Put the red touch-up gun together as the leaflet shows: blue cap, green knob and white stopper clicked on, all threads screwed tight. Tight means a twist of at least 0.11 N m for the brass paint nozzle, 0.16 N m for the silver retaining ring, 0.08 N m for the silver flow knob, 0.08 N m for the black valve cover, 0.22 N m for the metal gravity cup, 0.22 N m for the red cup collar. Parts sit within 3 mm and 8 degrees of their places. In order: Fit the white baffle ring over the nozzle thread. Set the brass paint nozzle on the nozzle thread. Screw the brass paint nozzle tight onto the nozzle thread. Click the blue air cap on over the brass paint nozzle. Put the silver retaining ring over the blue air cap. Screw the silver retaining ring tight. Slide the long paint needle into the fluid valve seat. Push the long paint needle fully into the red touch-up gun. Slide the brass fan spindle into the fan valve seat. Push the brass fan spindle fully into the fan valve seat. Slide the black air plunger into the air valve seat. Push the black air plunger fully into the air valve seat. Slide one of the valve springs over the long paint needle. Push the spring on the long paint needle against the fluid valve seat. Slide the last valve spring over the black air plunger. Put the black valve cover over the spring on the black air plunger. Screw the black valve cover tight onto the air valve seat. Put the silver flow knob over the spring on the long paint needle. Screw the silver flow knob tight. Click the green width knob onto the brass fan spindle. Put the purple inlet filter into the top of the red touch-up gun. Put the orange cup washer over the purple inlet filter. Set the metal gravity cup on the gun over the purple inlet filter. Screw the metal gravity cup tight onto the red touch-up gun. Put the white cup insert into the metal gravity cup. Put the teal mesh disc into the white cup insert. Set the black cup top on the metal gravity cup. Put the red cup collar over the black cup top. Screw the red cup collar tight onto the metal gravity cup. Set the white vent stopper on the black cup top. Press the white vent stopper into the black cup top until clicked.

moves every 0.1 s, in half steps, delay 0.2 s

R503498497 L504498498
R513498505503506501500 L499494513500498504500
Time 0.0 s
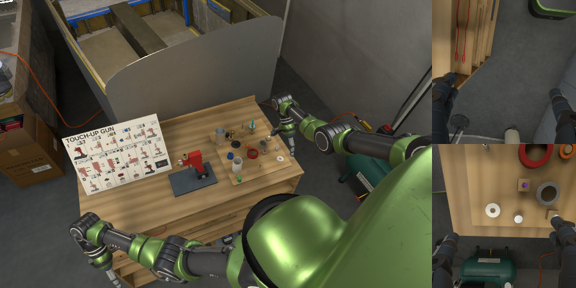C552 R582766459500600500453500588126t500425646i512574647m488574647e601680398 L403766317500600500547500412126t500575645i512426647m488426647e473691301

R528496518507512501500 L492486536499494513500
R547496536514522502500 L485476568498488525500
R562494547519530503500 L482468596496482535500
R577496555522536505500 L485460618494474544500
R587496562527538506500 L489452636493466553500
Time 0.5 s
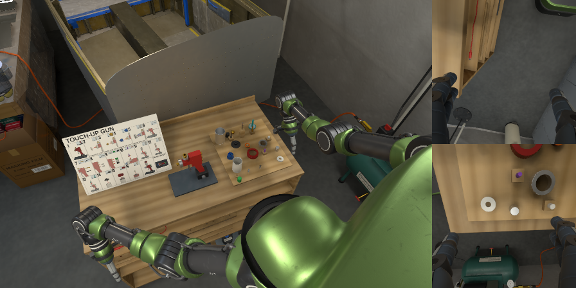C552 R587766464500600506462494592126t500425646i512574647m488574647e605681398 L400763326489599499552504414126t500575645i512426647m488426647e474690305

R587498566529534507500 L499444645497460556500
R582500562528530505500 L511440648499458557500
R569502552524524505500 L526436646504460553500
R558500542521520504500 L537434641509462551500
R541500528514514502500 L549432638513466544500
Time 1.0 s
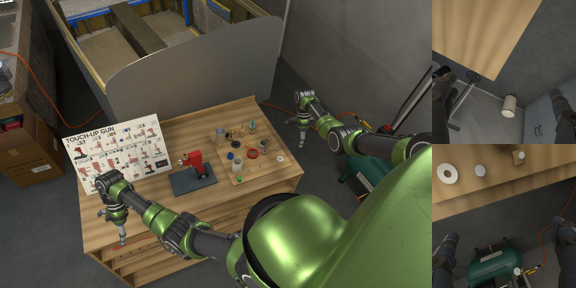C552 R604766478499597525485476596126t500425646i512574647m488574647e615684398 L399752355454588488567525430126t500575645i512426647m488426647e479688320

R524498514 L560432633518470540500
R511498504504502500500 L568434627520474535500
R502498499 L577434623523476531500
L584434618524478529500
L593436614525478526500
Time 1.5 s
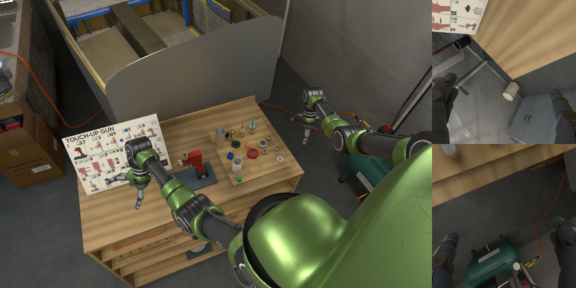C552 R609766482500595531491469595126t500425646i512574647m488574647e617684398 L410738384434573485569552450126t500575645i512426647m488426647e488685332

L601438608527480521500
L607438603528482518500
L613438596529484516500
L618440592530484513500
L622442586528484509500
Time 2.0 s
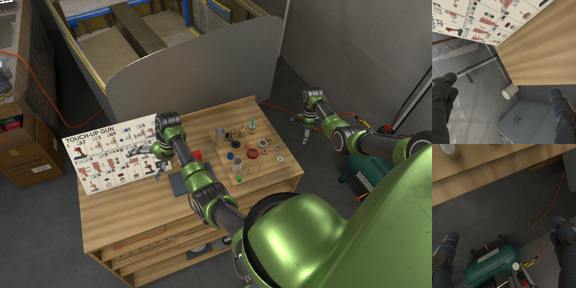C552 R609766482500595531491469595126t500425646i512574647m488574647e617684398 L431725407425564487565571472126t500575645i512426647m488426647e499683340

L627444579529484507500
L631446573528486505500
L637448566529488502500
L638448559530488498500
L642450553529488496500
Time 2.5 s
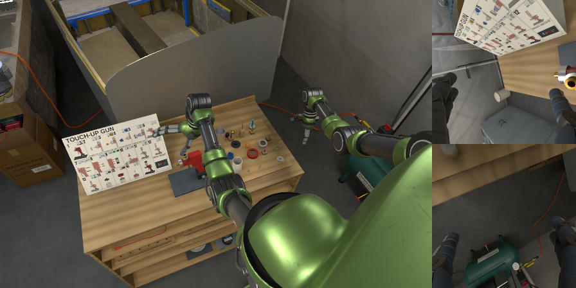C552 R609766482500595531491469595126t500425646i512574647m488574647e617684398 L458714424422562492563578494126t500575645i512426647m488426647e511682347

L643452546528488494500
L647452539527490492500
L648454532526490490500
L649454525526490489500
L651456520525490487500
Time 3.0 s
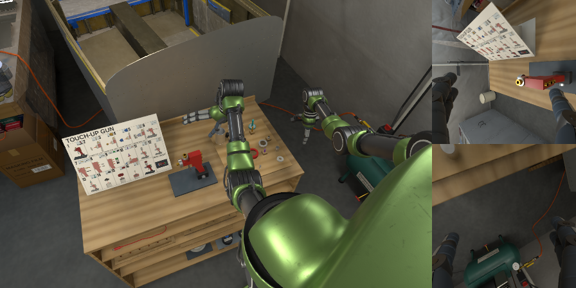C552 R609766482500595531491469595126t500425646i512574647m488574647e617684398 L488704435425566499566574515126t500575645i512426647m488426647e523680350

L653456513522490486500
L654456506521492484500
L655458499520492482500
L654460491520492480500
L651460485517492479500
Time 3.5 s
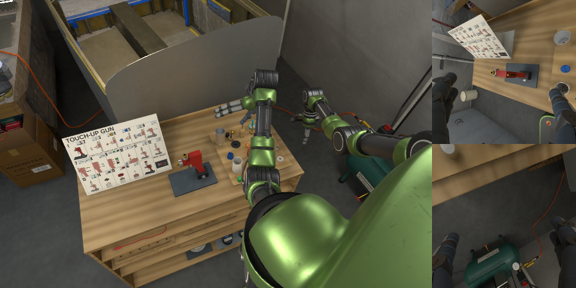C552 R609766482500595531491469595126t500425646i512574647m488574647e617684398 L521695438432573505571563531126t500575645i512426647m488426647e536678351

L642464480514492478500
L630466477513492479500
L609474475509492481500
R498496496 L591478477506492484500
L562486481504494489500
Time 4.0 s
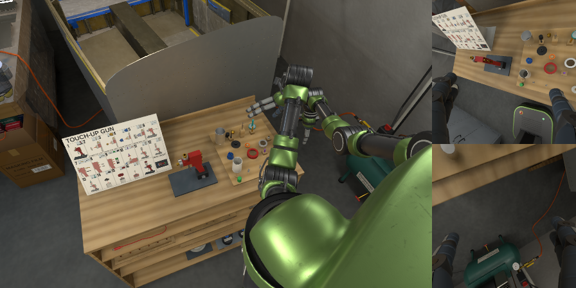C552 R609766482500595531491469595126t500425646i512574647m488574647e617684398 L551688435443582510577548542126t500575645i512426647m488426647e548677350

hold
L512496492
hold
hold
hold
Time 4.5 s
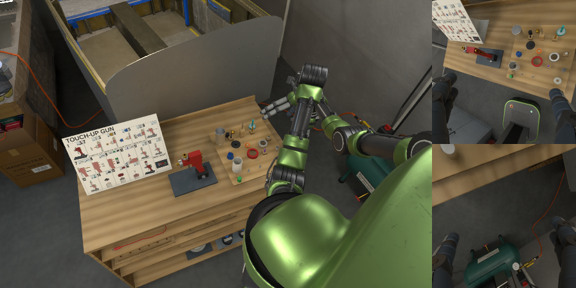C552 R609766482500595531491469595126t500425646i512574647m488574647e617684398 L559687433447584510578544544126t500575645i512426647m488426647e551676349

hold
hold
R499494492 L497496493
R499494492
hold
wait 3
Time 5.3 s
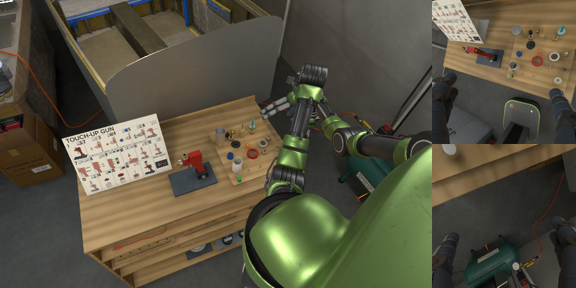C552 R609766482500595531491469595126t500425646i512574647m488574647e617685397 L558686433447584510578544544126t500575645i512426647m488426647e551677349

B502499499
B508497497
B518493493
R500500500 B529489488
B538485484
B544483481
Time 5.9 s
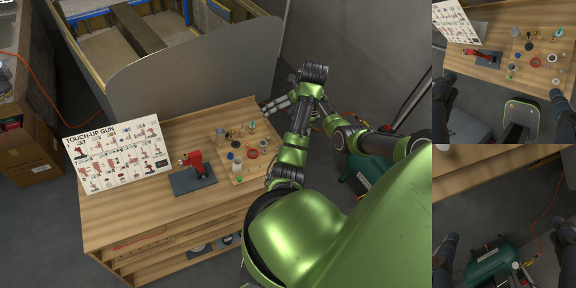C552 R612765486500595532493468595126t500425646i512574647m488574647e618684404 L560686439447584511579544543126t500575645i512426647m488426647e551676357

B547481480
B547481480
B544482482
B539485483
B532488486
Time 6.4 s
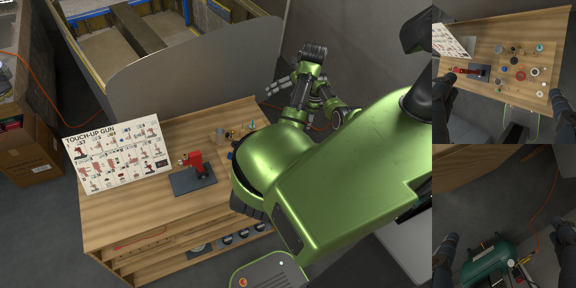C552 R623766511502595531499469595126t500425646i512574647m488574647e624685425 L568687468448584514582544537126t500575645i512426647m488426647e553677384

B522492490
B511496496
hold
hold
hold
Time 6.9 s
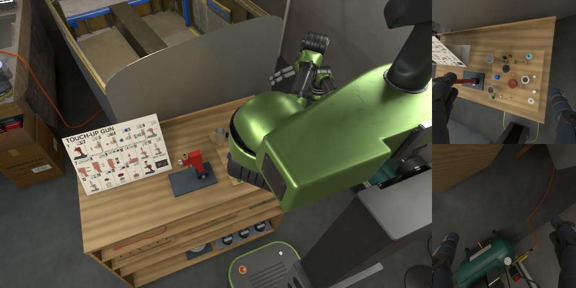C552 R628766520503595531502469595126t500425646i512574647m488574647e626686434 L572687478448584516583544535126t500575645i512426647m488426647e555677395

hold
hold
hold
hold
hold
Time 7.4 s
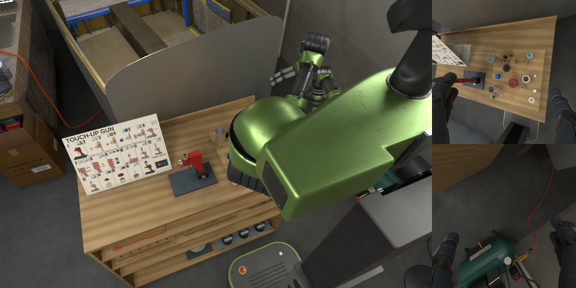C552 R628766520503595531502469595126t500425646i512574647m488574647e626685435 L572686477448584516583544535126t500575645i512426647m488426647e555676395

hold
hold
R500500496 L498502495
R499514498e500508509 L497516499e500512504
R500532500e500526509 L498534501e500530504
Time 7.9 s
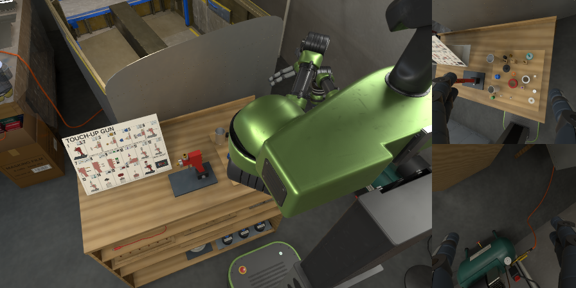C552 R628766519503595531502469595126t500425646i512574647m488574647e626685435 L572686477448584516583544535126t500575645i512426647m488426647e555677395

R499552498e499544507 L497552499e499548503
R499562498e500546509 L499564498e498556501
R498560496e500548509 L498562496e500556500
R498556495e499548507 L499558494e500554500
R498550495e501548506 L499550494e501550502
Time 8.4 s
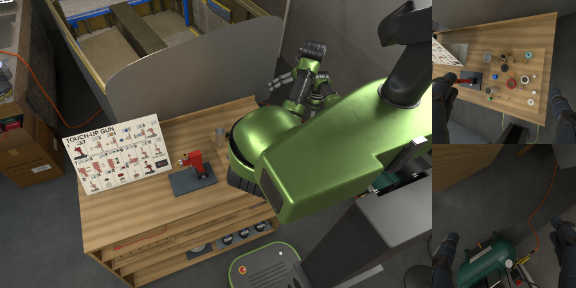C552 R628776520503595531502469595126t500425646i512574647m488574647e626693436 L572697478448584516583544535126t500575645i512426647m488426647e554686395

R498550496e501546506 L498550495e499550503
R498550496e501546506 L498552496e500550504
R499550498e501546506 L499552498e500550504
R499546498e500550504 L499548498e500548504
R498534496e500552500 L498536496e501544508
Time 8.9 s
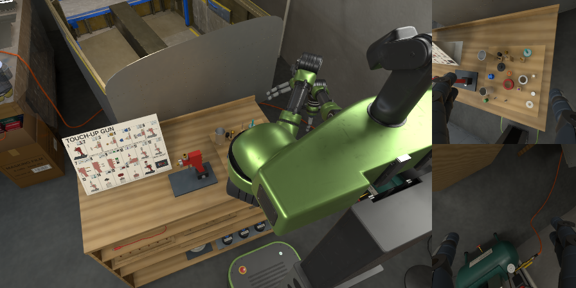C552 R628788520503595531502469595126t500425646i512574647m488574647e626704436 L572708477448584516583544535126t500575645i512426647m488426647e554697395

R500518496e500536500 L498520496
hold
hold
hold
hold
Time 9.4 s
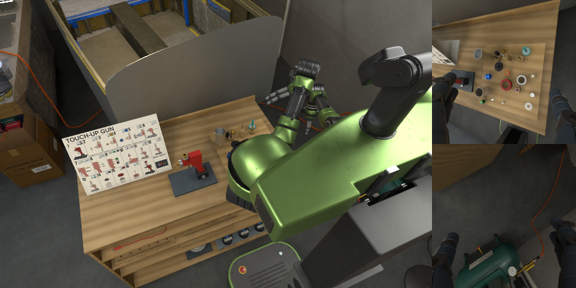C552 R628792520503595531502469595126t500425646i512574647m488574647e626712435 L572713478448584516583544535126t500575645i512426647m488426647e555703395

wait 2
R498504496e501500506 L498506496
R498514496e501510506 L498516496e499514503
R498530496e501526506 L498530496e499528503
R498542496e501538506 L498542496e499542503
R499556498e500542509 L498556496e498552501
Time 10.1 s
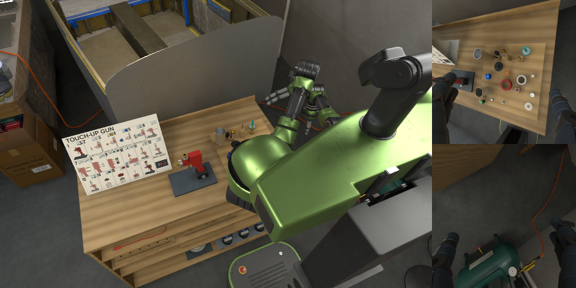C552 R628794520503595531502469595126t500425646i512574647m488574647e626714435 L572715477448584516583544535126t500575645i512426647m488426647e555706395

R499564498e500544511 L498564496e497556499
R499560498e500546509 L498562496e498556501
R498554496e501550506 L498556496e499554503
R498550496e500550504 L498552496e499552503
R498550496e501548506 L498552496e499550503
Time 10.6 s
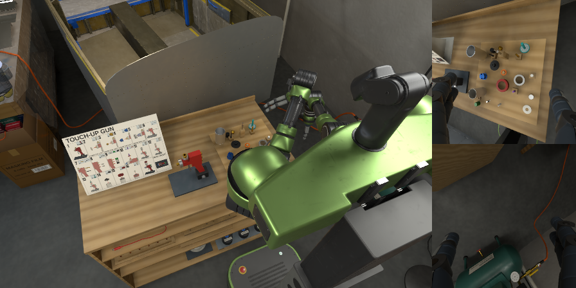C552 R628806520503595531502469595126t500425646i512574647m488574647e626724436 L572727477448584516583544535126t500575645i512426647m488426647e554717395

R498552496e501546506 L498554496e499550503
R499550498e501548506 L499552498e499550503
R501552497e501550506 L499554498e499552503
R501552497e500550504 L499552498e500552504
R500550496e500550504 L498552496e501552502
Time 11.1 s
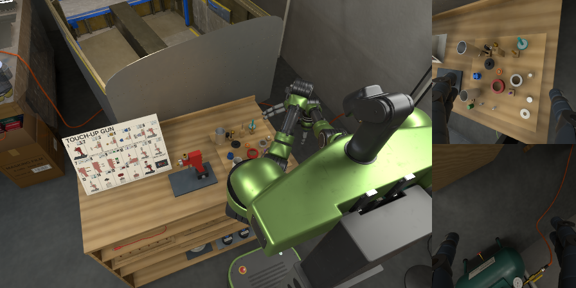C552 R628818520503595531502469595126t500425646i512574647m488574647e626736436 L572738477448584516583544535126t500575645i512426647m488426647e554729395

R498550496e500548504 L498552496e499550503
R498550496e500548504 L498550496e501550502
R498550496e500548504 L498550496e501550502
R499548498e500548504 L498548496e502550504
R499544498e499552503 L498546496e502548504
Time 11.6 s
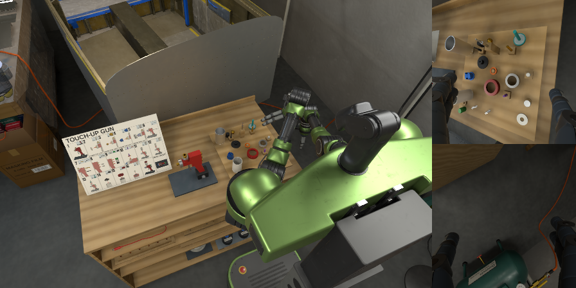C552 R628829520503595531502469595126t500425646i512574647m488574647e626747436 L572750477448584516583544535126t500575645i512426647m488426647e554740395

R499536498e500552500 L499536498e502544505
R498522496e500536500 L499524498e502530505
hold
hold
hold
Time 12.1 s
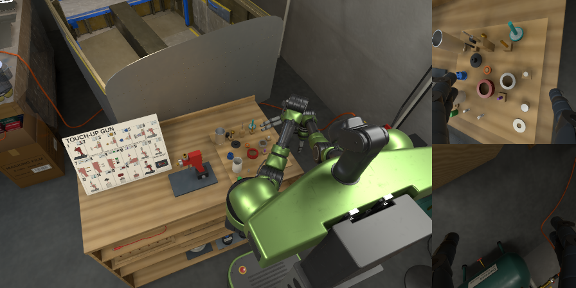C552 R628837520503595531502469595126t500425646i512574647m488574647e626757435 L572758478448584516583544535126t500575645i512426647m488426647e555748395

L500504491498500496500t500497500i500504500m500504500
L501508487499498494500t500488500i500512500m500512500
L501510482499498492500t500488500i500512500m500512500
L500510480498496490500t500489500i500511500m500511500
L501508478497496488500t500489500i500511500m500511500
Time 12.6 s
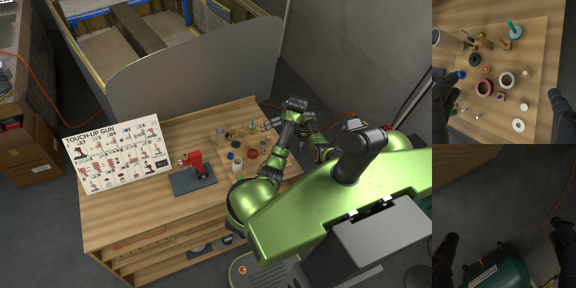C552 R628837520503595531502469595126t500425646i512574647m488574647e626757435 L572759476450585515583543535117t500568646i512434647m488434647e554749395

L502510475496496486500t500489500i500511500m500511500
L501510473496496486500t500489500i500511500m500511500
L503508472496496486500t500489500i500511500m500511500
L504508470495496485500t500489500i500511500m500511500
L505508467494494483500t500489500i500511500m500511500
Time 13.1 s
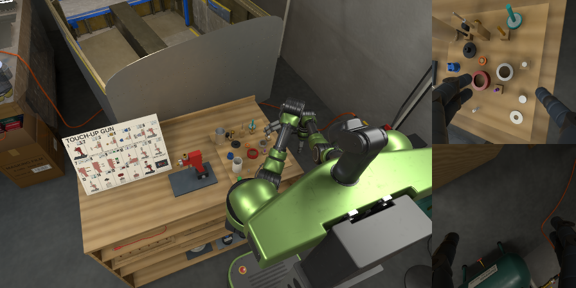C552 R628837520503595531502469595126t500425646i512574647m488574647e626757435 L573761472457590512586536536084t500552646i512450647m488450647e552752393

L504508465496494482500t500489500i500512500m500512500
L506508464495494480500t500489500i500512500m500512500
L508508464495494480500t500488500i500512500m500512500
L510506463495496478500t500495499i500504499m500504499
L511504462495496478500t500482495i500514497m500514497
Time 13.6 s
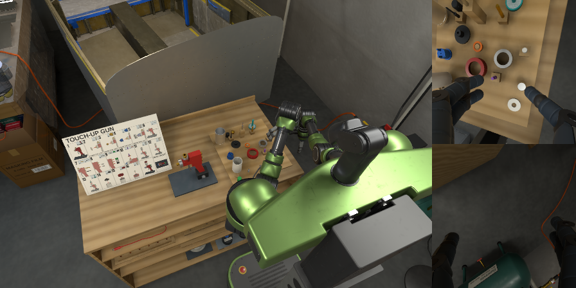C552 R628837520503595531502469595126t500425646i512574647m488574647e626757435 L574763466469595508588526539051t500535646i512467647m488467647e549757389

L513504461494496476500t500496499i500503499m500503499
L513504461494494476500t500484495i500512497m500512497
L514504463495494478500t500505502i500498501m500498501
L516504467497496479500t500505502
L517506470497496479500i500495502m500495502
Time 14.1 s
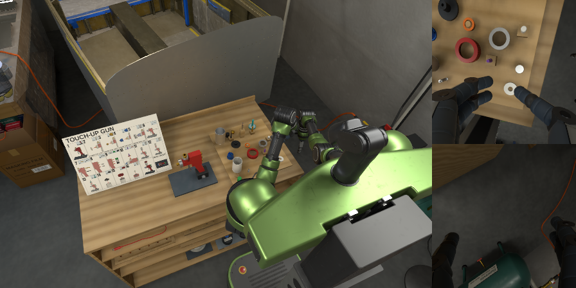C552 R628837520503595531502469595126t500425646i512574647m488574647e626757435 L578764458484599503590513541024t500519643i512479645m488479645e545761385

L516512473495496480500i500497501m500497501
L515518476496496482500
L512524482
L506528489499498492500
L502528495
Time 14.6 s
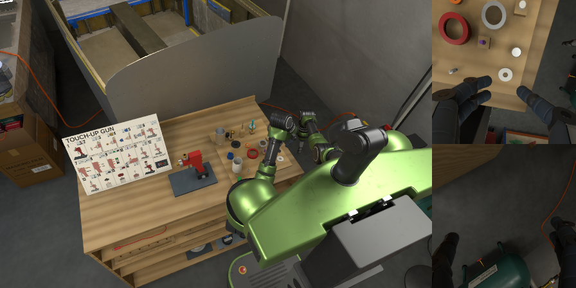C552 R628837520503595531502469595126t500425646i512574647m488574647e626757435 L582767453498600500590502544035t500527645i512474646m488474646e543765381

L501528497
L499528498
L499524498
L498522496
L498520496
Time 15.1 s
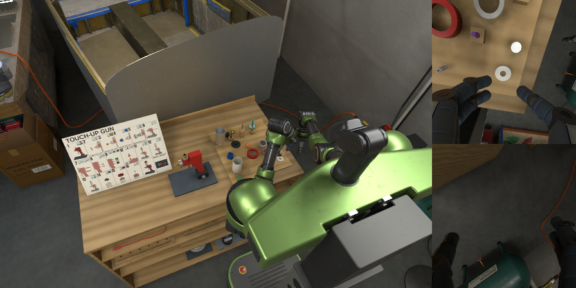C552 R628837520503595531502469595126t500425646i512574647m488574647e626756435 L582773452500600500590500544036t500527645i512474647m488474647e542767378

L498518496
L499514498
L499512498
L499510498
hold
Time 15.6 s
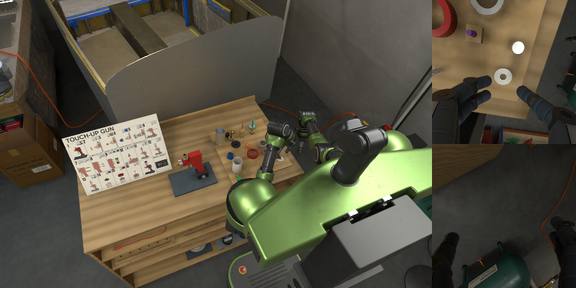C552 R628837520503595531502469595126t500425646i512574647m488574647e626756435 L582777452500600500590500544036t500527645i512474647m488474647e541768376

hold
hold
hold
L498502496
L498508496
L499512498
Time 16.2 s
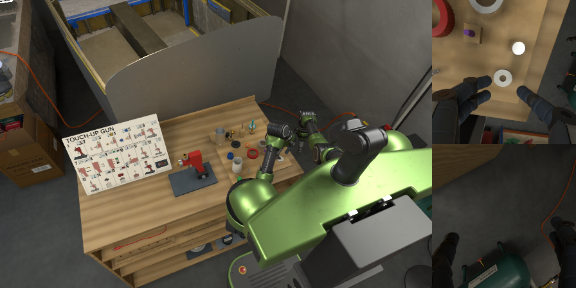C552 R628837520503595531502469595126t500425646i512574647m488574647e626756435 L582778452500600500590500544036t500527645i512474647m488474647e541769376

L499512498
L497512499
L497512497
L497512497
L499512498
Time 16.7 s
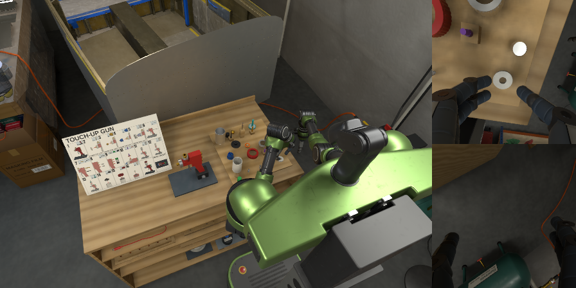C552 R628837520503595531502469595126t500425646i512574647m488574647e626756435 L582781452500600500590500544036t500527645i512474647m488474647e540769375

L499512498
L499512498
L499512498
L499512498
L499512498503502501500
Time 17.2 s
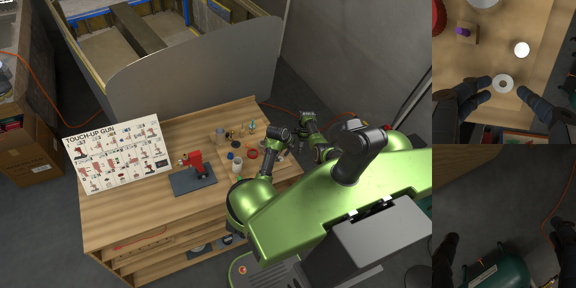C552 R628837520503595531502469595126t500425646i512574647m488574647e626756435 L582784452500600500590500544036t500527645i512474647m488474647e540770373

L499510498
L498508496
L498506496500500500500
L498506496
L499506498
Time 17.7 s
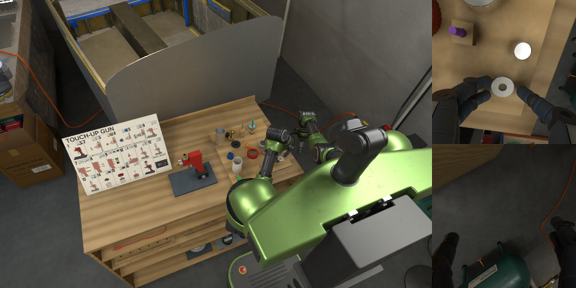C552 R628837520503595531502469595126t500425646i512574647m488574647e626756435 L582786452500600501590500544036t500527645i512474647m488474647e540771372

hold
L499504498
L499498498
hold
hold
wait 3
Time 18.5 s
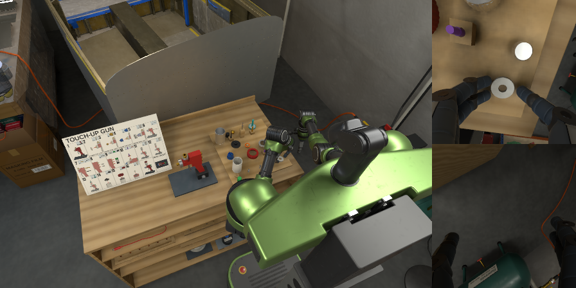C552 R628837520503595531502469595126t500425646i512574647m488574647e626756435 L582787452500600500590500544036t500527645i512474647m488474647e540771372

Lt500492500i500508500m500508500
Lt500498500i500502500m500502500
Lt500494499i500504499m500504499
Lt500491497i500507498m500507498
Lt500490497i500508498m500508498
Lt500502501i500501501m500501501
Li500496501m500502501
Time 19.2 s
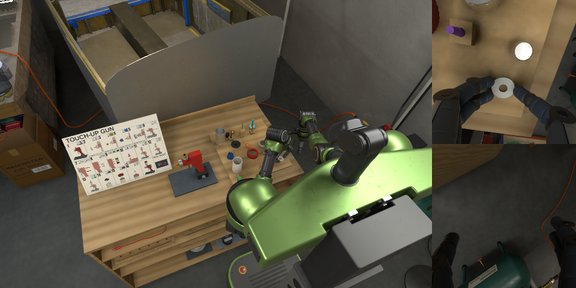C552 R628837520503595531502469595126t500425646i512574647m488574647e626756435 L582787452500600500590500544021t500518644i512481646m488481646e540771372

Lt500501501i500499500m500499500
Lt500496499i500504499m500503499
Lt500492498i500508498m500505498
Lt500493498
hold
